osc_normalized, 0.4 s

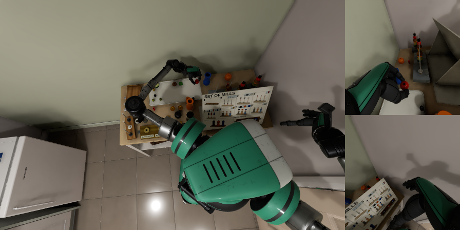R 328 -108 439, 16 52 -84, 87 -47 -13, 96, tips 15 -12 123, 21 106 124, 4 106 125, -13 107 122, -28 104 102. L 416 398 167, -9 -38 -92, -93 36 -6, 12, tips 15 -27 124, 15 -65 125, 7 -44 68, -10 -41 61, -21 -40 55. Base. Camera -104 110 1070, 24 28 -93, 59 -80 -9

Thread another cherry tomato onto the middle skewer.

[0.000, 0.000, 0.000, 0.000, 0.000, 0.000, -1.00, 0.000, 0.000, 0.000, 0.000, 0.000, 0.000, 0.000, 0.000, 0.000, 0.000, 0.000, 0.000, 0.000, 0.000, 0.000, 0.334, -0.428, 0.201, 0.025, 0.037, -0.084, 1.00, 0.000, 0.000, 0.000, 0.000, 0.000, 0.000, 0.000, 0.000, 0.000, 0.000, 0.000, 0.000, 0.000, 0.000, 0.000, 0.000, 0.000, 0.000]
